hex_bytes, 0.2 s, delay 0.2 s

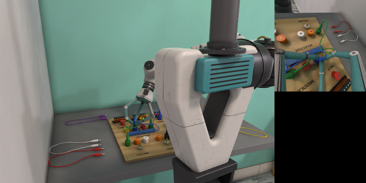R -28 487 915, -37 76 -53, -82 -1 57, 5, tips 0 -10 166, 4 7 166, -4 7 166. Base. Camera 516, 0 31 95, 100 1 0

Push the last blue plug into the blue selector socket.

7F57F181881C7FA819F7080070C87390188D87F70D88D87F800800800
